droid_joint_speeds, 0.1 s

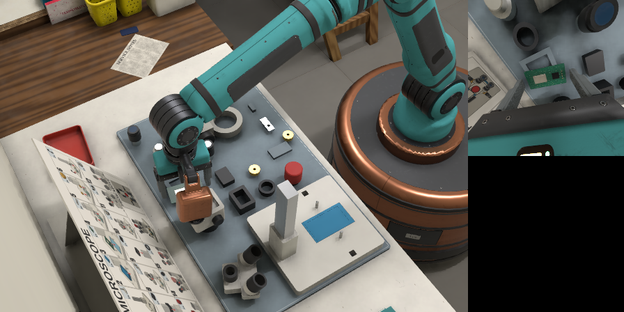R joints -2 23 86 0 71 -75, 869 24 35, 0 0 -100, -97 23 0, 90. Camera 1164 743 1183, -30 -51 -80, -85 53 -2

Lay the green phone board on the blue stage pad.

[0.00, 0.00, 0.02, 0.00, -0.02, 0.00, 0.21]
